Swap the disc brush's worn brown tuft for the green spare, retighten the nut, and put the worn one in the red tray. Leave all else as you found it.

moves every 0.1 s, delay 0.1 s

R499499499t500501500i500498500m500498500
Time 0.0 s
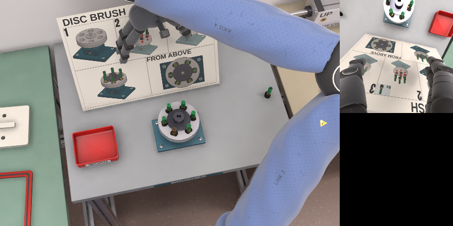C566 R491747412500600500407500464152t500408677i515590678m485590678e577661342

Rt500495497i500497500m500497500
Rt500511504i500479506m500479506
R500498498t500528509i500478506m500478506
Rt500528509i500478505m500478505
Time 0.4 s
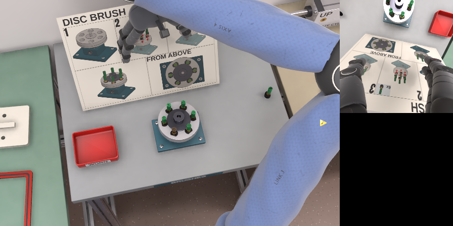C566 R491747412500600500407500464142t500413678i515578682m485578682e577661342

Rt500528506i500477503m500477503
Rt500519503i500477502m500477502
Rt500514501i500477500m500477500
Rt500509500i500478499m500478499
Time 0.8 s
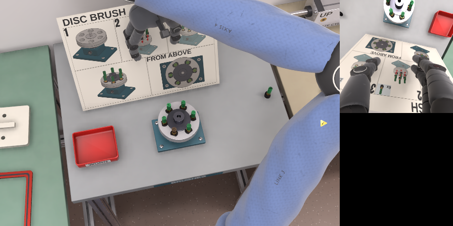C566 R491747412500600500407500464080t500446687i515549686m485549686e577661342

Rt500509499i500482498m500482498
Rt500510498i500486497m500486497
Rt500510497i500491497m500491497
Rt500510497i500493497m500493497
